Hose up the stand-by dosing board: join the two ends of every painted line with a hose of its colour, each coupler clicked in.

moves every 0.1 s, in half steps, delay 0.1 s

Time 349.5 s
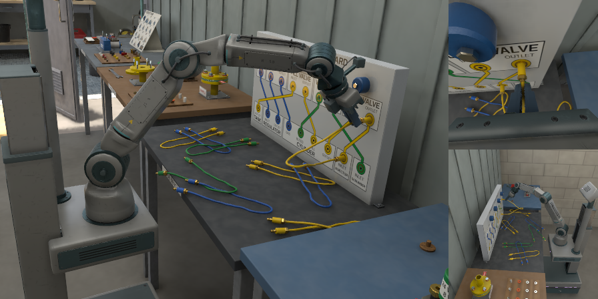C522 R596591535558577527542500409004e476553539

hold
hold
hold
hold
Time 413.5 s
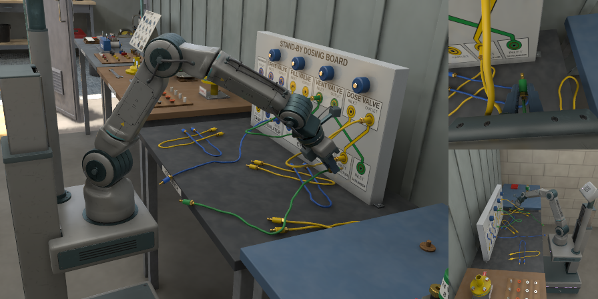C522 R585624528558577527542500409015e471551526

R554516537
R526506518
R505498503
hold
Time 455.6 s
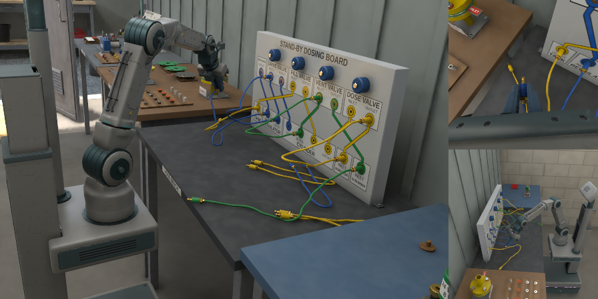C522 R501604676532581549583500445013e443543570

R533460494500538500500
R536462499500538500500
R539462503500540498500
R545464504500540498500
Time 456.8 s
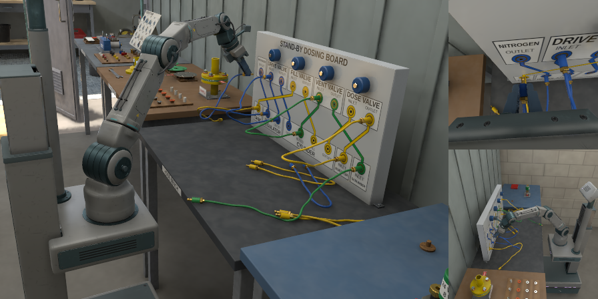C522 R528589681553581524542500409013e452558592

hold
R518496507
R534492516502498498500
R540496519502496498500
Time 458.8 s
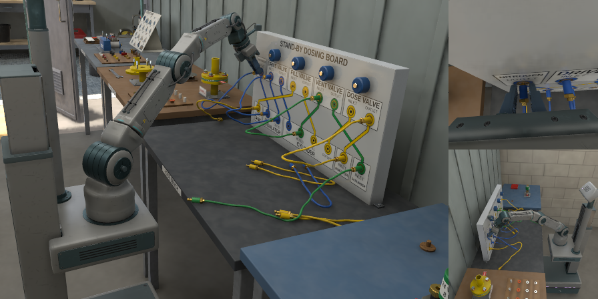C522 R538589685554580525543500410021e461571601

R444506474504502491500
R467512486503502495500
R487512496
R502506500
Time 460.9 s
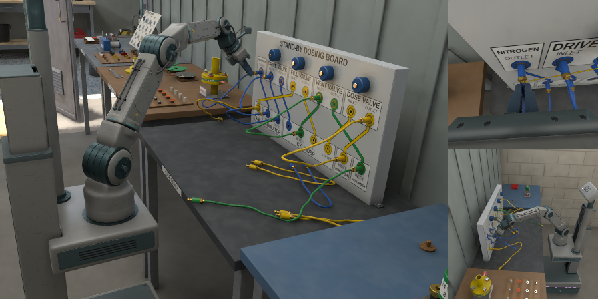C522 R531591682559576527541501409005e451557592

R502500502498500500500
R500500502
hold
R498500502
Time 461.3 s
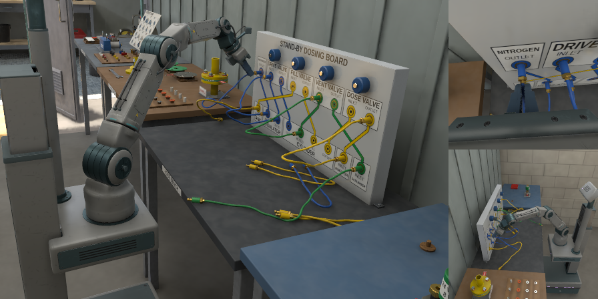C522 R531591682558577526541500409005e452558592

R498500502500498500520
hold
hold
R502500498
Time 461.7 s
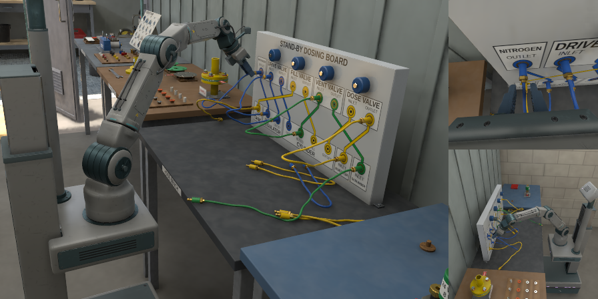C522 R531591682558577527542500409025e451558592

R502498498
R482482491500496500500
R454460484500488502500
R437468500499478504503
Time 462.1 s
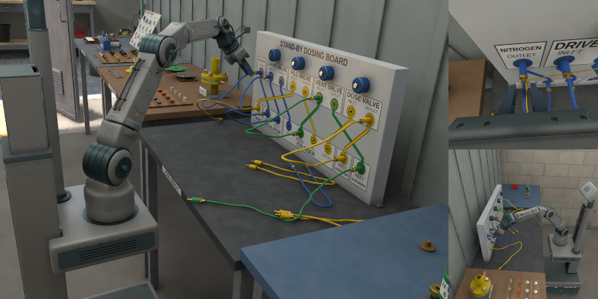C522 R529589682558577528544500410025e451557591

R435504532493474507500
R447552565490474510500
R455576575490476512500
R462586570490474512500
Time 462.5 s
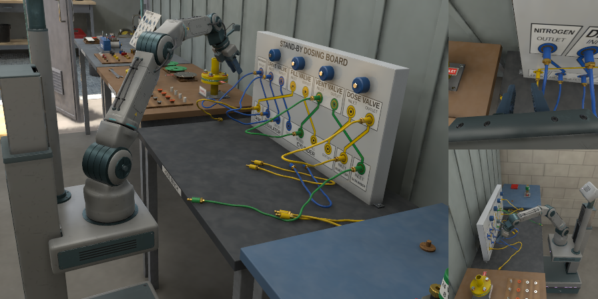C522 R517592689548581534559499419028e449555590

R463594564488472510500
R462598558489470508500
R463600554489468508500
R464600547491466508500
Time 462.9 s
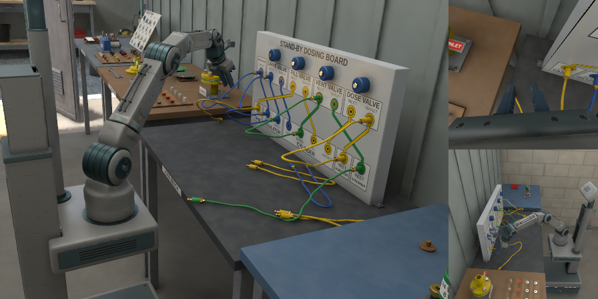C522 R509611702536586535573497432028e453565600

R467602541491466506500
R471602522493468503500
R481598506496468503500
R489570496498478502500
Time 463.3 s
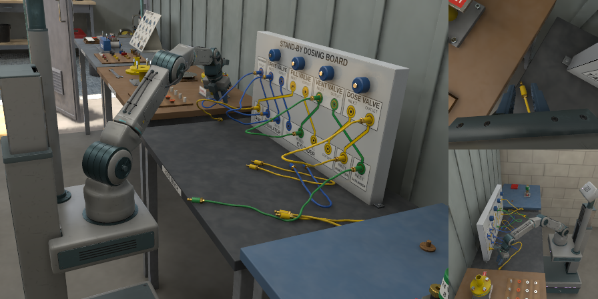C522 R503631709525590536587496451028e456572606

hold
R498504498500498500500
R500498498
hold
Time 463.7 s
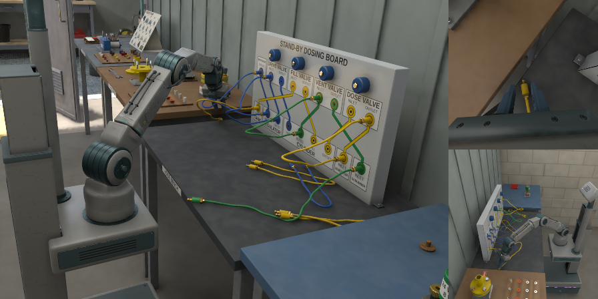C522 R502638708521590538590497457028e458573605

R500504500
R503522493494504501500
R504538487491506504500
R500542488
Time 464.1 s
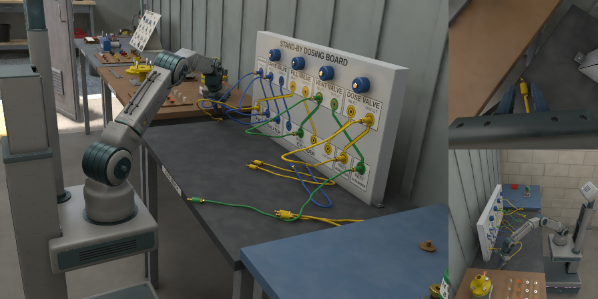C522 R502640707521591535590496456028e459573605

R498534488
R499520492
R499512496
R500504498
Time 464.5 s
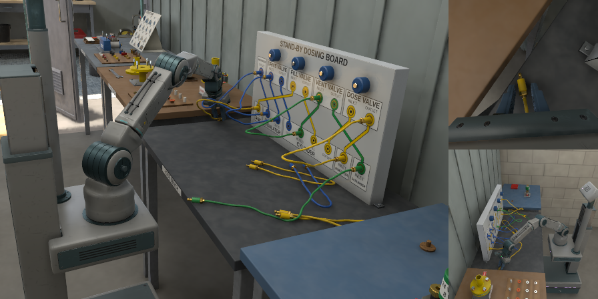C522 R502647706521592534589496455028e459574606

hold
hold
hold
R500500500500500500472
hold
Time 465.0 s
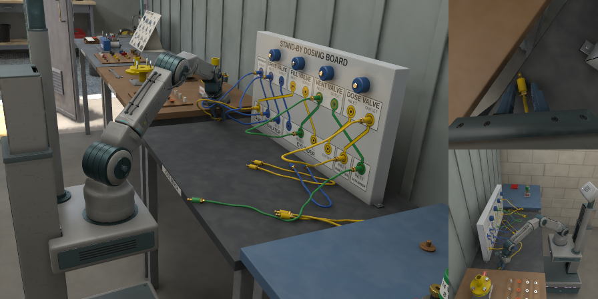C522 R502647705521592534589496455028e459574606

hold
hold
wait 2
R500460502500502500500
R501418504
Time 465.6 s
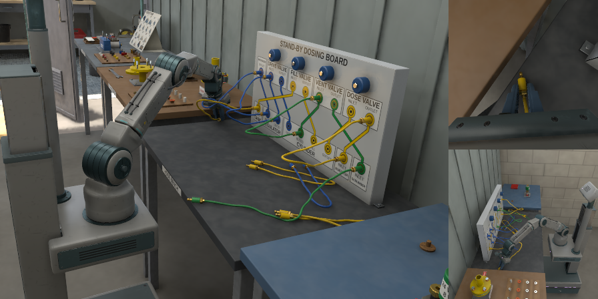C522 R502647705521592533589496455015e459574606

R499388496502506500500
R495390485504508497500
R490388469506512497500
R486388458506516497500
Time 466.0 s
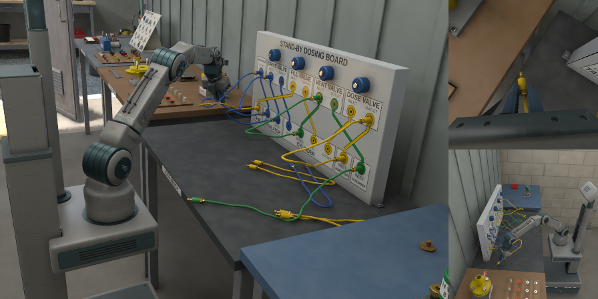C522 R502626704523591534587496451015e456570603

R489392451507518497500
R490396447507518497500
R498400435507518497500
R506406426506518497500
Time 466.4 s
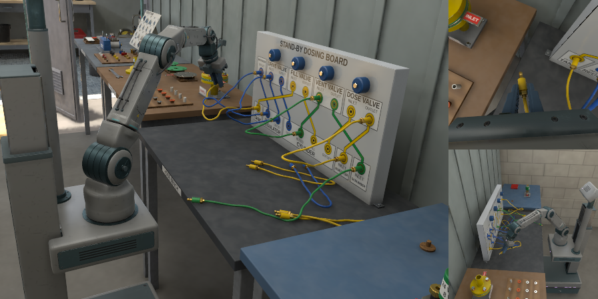C522 R499604694529589536581497441015e450558593

R514418414505518495500
R519428407505518495500
R528440399505520495500
R537448395506520497500
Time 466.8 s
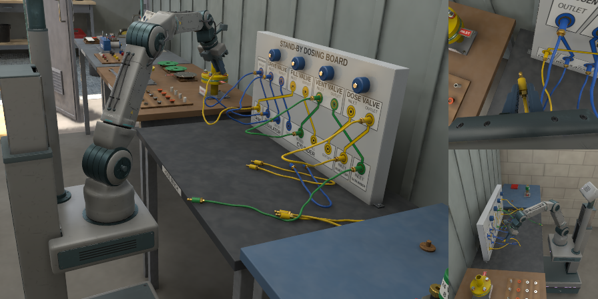C522 R503587674538586535571498430015e442545575

R541460395506518497500
R545466394505518495500
R554476394505518495500
R560484397505518495500
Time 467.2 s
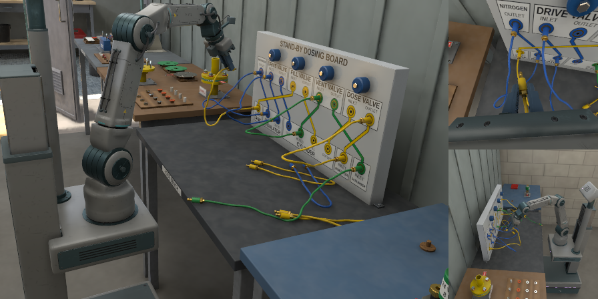C522 R510580655544583534563499422015e438540563

R569496400505518495500
R574506407505518493500
R582522416503518493500
R590534426503518493500
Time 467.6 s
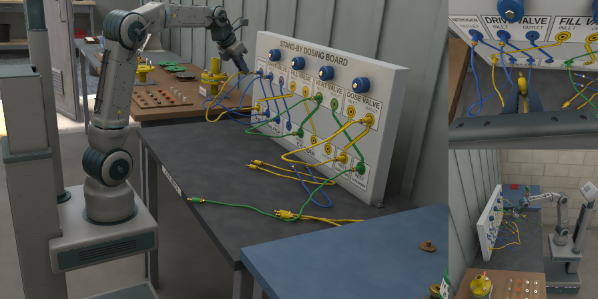C522 R524580636551580531553500415015e434537554

R595538440503516495500
R596536456503514495500
R594528482503510495500
R587522506
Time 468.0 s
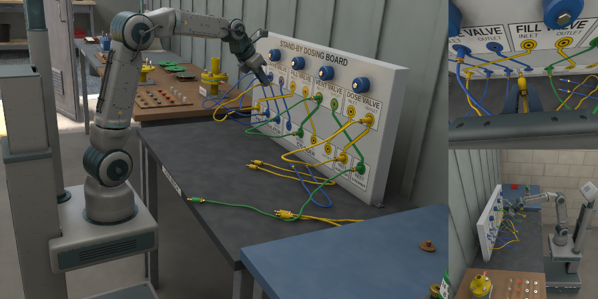C522 R545588624557577527543500410015e441539556

R557512514
hold
hold
R498498498500502500500
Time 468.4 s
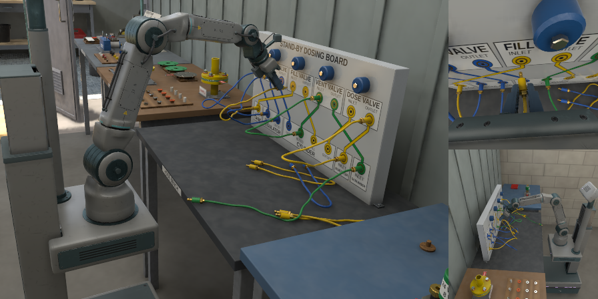C522 R553589626558577527542500409015e447541559

R500500500
R500500500500500500500
R507498503500504500500
R522496510500514498500
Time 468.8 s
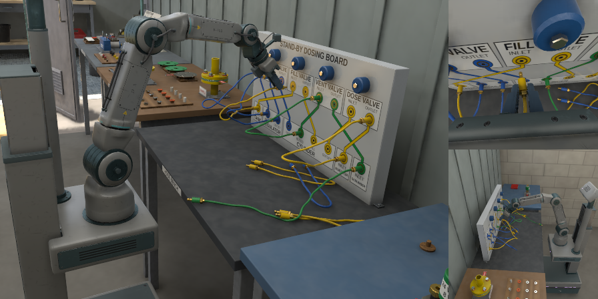C522 R553589626558577527541500409015e447541559

R531494515500518498500
R531498515
R528498511
R528500511501500496500
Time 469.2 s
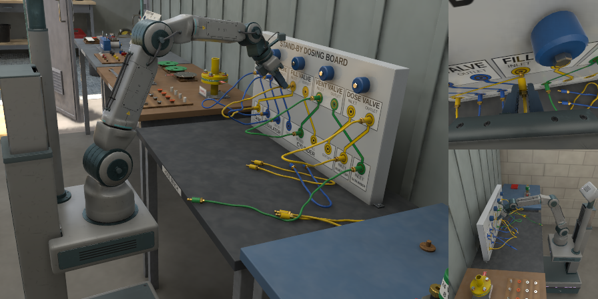C522 R558589628561576521533500406015e451544564

R531500515503500493500
R535500516504500491500
R539500515
R533500514
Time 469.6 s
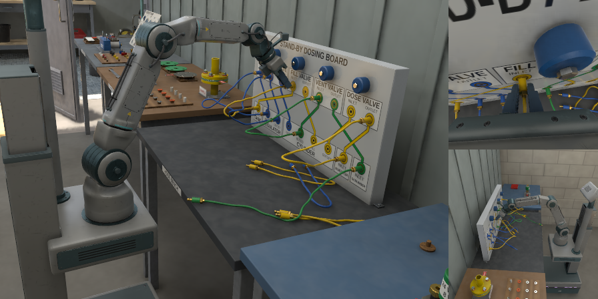C522 R561589630562576521533500406015e454546567

R520500509503500495500
R500500500502500500500
R493500495
R497500496500500502500
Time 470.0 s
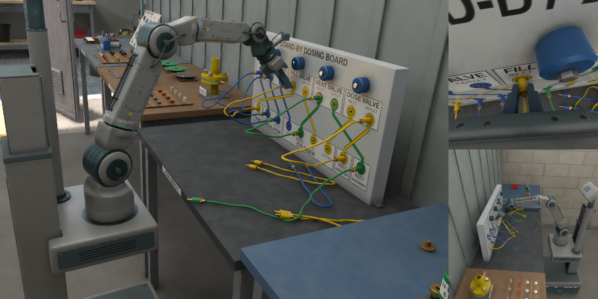C522 R561589630561576522533500406014e454545566

R500500498
R502500498
hold
R500500498
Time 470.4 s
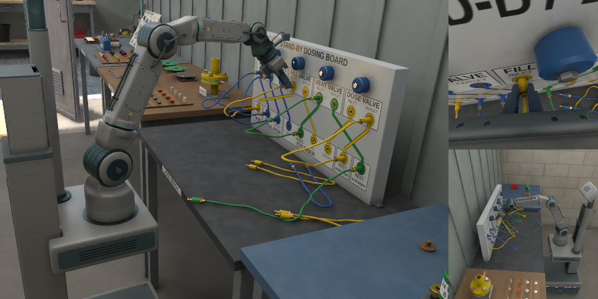C522 R561589630561577522533500406014e454546566

hold
R500500498500500500510
hold
hold
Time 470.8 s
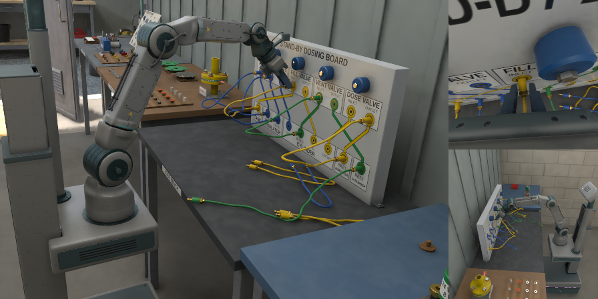C522 R561589630561576522533500406024e454546566

hold
R496496499
R475476488500492500500
R456454472500480500500
R460446448500470500500
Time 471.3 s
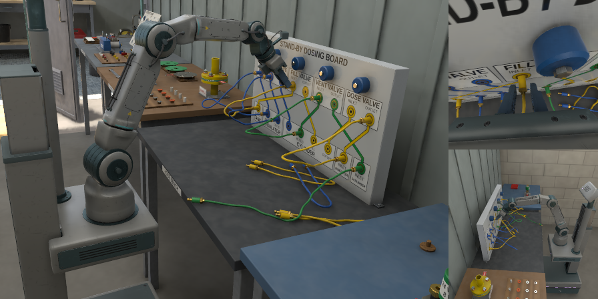C522 R558586628560577524537500407024e453545565

R485460430500464502500
R516482420500460502500
R533496413500460502500
R539508405498462502500
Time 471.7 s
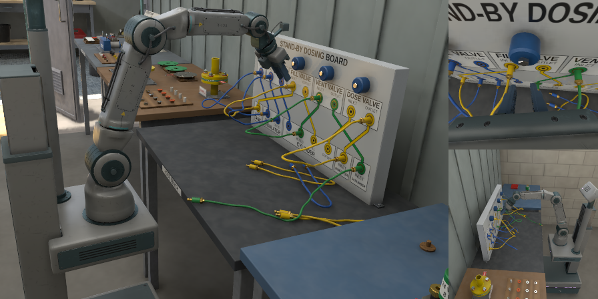C522 R556579614552577538559500419024e448540553

R541516401498464502500
R536522396498466502500
R532528396498468502500
R526538400498470500500
